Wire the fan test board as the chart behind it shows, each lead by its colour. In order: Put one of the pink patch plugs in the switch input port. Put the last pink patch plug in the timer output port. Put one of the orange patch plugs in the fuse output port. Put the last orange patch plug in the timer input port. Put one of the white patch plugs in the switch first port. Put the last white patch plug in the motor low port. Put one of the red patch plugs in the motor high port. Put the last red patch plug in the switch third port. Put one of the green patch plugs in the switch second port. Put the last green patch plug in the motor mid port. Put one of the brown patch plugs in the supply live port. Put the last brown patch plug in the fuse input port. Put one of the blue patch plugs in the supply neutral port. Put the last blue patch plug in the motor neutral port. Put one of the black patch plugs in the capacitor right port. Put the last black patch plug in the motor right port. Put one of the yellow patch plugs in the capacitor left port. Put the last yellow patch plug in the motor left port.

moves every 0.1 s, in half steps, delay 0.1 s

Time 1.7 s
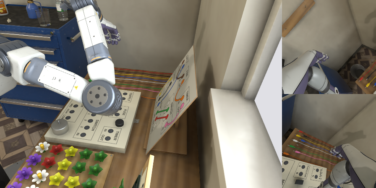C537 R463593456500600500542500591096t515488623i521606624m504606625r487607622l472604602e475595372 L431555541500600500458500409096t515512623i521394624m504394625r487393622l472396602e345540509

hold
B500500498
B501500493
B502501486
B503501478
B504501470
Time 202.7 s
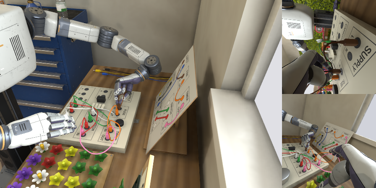C537 R437619363523583552583456534096t515488623i521606624m504606625r487607622l472604602e331617315 L479649436477568430597517485000t512457622i516443625m507455563r490457556l478458551e459608518

L504524500
L504524500
hold
hold
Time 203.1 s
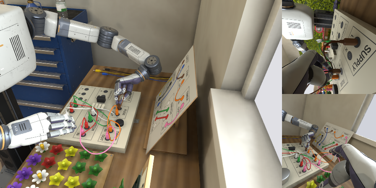C537 R437619363523583552583456534096t515488623i521606624m504606625r487607622l472604602e331617315 L479649435477568430597517484000t512457622i516443625m507455563r490457556l478458551e459608518

hold
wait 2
L503514502t504489496i503517493m500501500r500501501l500501501
L503512502t503499499i501507497m500500502r500502503l501502503
L503508504t503510502i500497500m499501506r500501505l501502506
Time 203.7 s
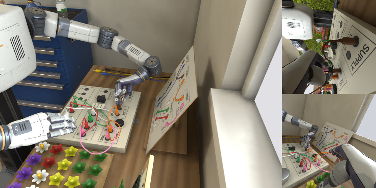C537 R437619363523583552583456534096t515488623i521606624m504606625r487607622l472604602e331617315 L479649435477568431597518485000t513457622i516443625m507455563r490457556l478458551e459608517

L501500503t502513502i499493500m499501506r500501506l501502507
L502484505505500498500t502517503i499490501
L503464506509500496500t501511501i499491500m500500502
L503446511520500493500t500504500i499496500m500500502r500500502l500500501e509458508
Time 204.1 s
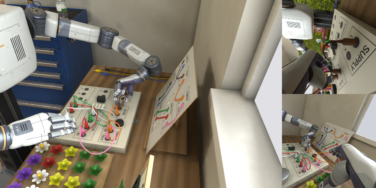C537 R438619363523583552583456534096t515488623i521606624m504606625r487607622l472604602e331617315 L480649436477569432597518485009t515470624i515436625m506456569r490459563l479461558e459608518

L504438514531498490500m500500502r500500502e513444505
L507432516543494485500i500501500m500500502e515430502
L509436521554486482500t500499500m500500502r500501501
L514450528559472480500m500500502r500501501
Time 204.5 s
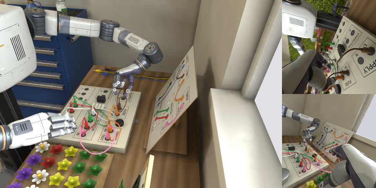C537 R437619363523583552583456534096t515488623i521606624m504606625r487607622l472604602e331617315 L481637439484583447599513490015t515474624i515432625m506456571r490459565l478461559e462597519

L520464539560456479500i500501500m500500502
L528482548551442478500r500500501
L533494555544430479500e487456548
L534500558537422479500
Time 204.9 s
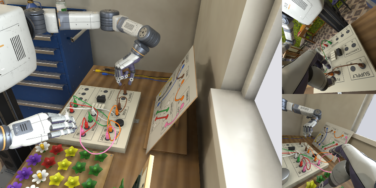C537 R437619363523583552583456534096t515488623i521606624m504606625r487607622l472604602e331617315 L486630447507598483598497520014t515473624i515433625m506456574r490460566l478461559e462586522

L535500556530418480500
L536500555522414480500
L536502555517414482500
L537502553512414486500e472484551
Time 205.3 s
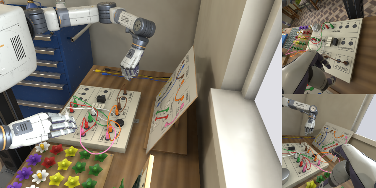C537 R437619363523583552583456534096t515488623i521606624m504606625r487607622l472604602e331617315 L494630460522597514570475567014t515473624i515433625m506456574r490460566l478461559e458580533

L539502554507412488500e476486544
L542500551502412488500e474490543
L544500548500410488500e478494536
L547502547494412490500e477496533
